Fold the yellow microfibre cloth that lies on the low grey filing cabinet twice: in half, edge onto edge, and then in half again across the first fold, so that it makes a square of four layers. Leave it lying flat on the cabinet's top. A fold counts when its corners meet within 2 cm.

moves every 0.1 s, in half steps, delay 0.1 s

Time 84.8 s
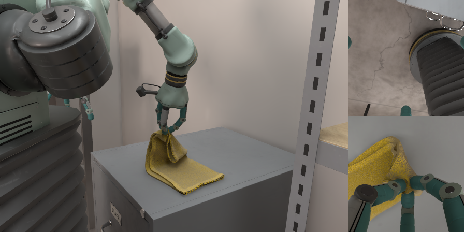C515 R496562458484596523536484592006t500493646i512507646m492508646e460454429 L418556473500600500598500478142t500582647i571459647m429459647e348490465

R492502507499500498500
R498500501
hold
hold
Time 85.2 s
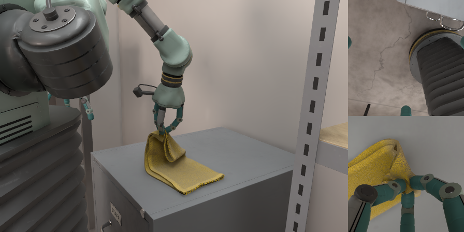C515 R494563460485596522535484592006t500493646i512507646m492508646e456456430 L418556473500600500598500478142t500582647i571459647m429459647e348490465

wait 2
R507500485
R514502469
R525506453
R533510444e549494499
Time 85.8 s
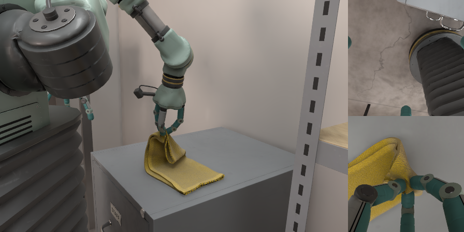C515 R496564458485596522535484592006t500493646i512507646m492508646e457456430 L418556473500600500598500478142t500582647i571459647m429459647e348490465

R536514436
R538518433501500502500
R537520431e553512506
R538522433e545522512
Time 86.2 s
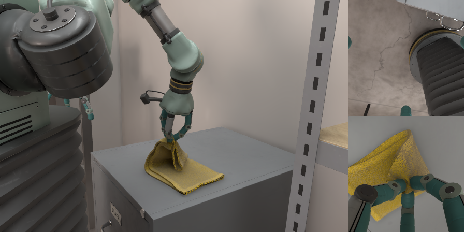C515 R501566449485596522535484592006t500493646i512507646m492508646e465455429 L418556473500600500598500478142t500582647i571459647m429459647e348490465

R533520439e538526512
R531520444e531530514
R525518453e524532515
R521514463e518532515
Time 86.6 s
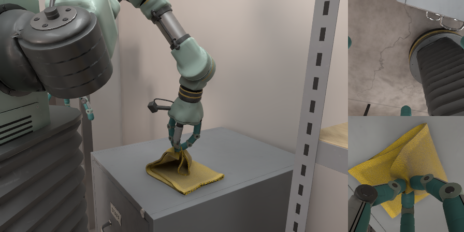C515 R506570440484596523536484592006t500493646i512507646m492508646e471457430 L418556473500600500598500478142t500582647i571459647m429459647e348490465

R514508474e510524511
hold
R502500493
hold
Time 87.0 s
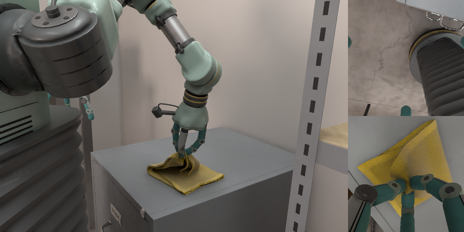C515 R509571436484596523536484592006t500493646i512507646m492508646e474461432 L418556473500600500598500478142t500582647i571459647m429459647e348490465

hold
hold
R502494506509498490500
R505492513516496479500
R506490517523494470500
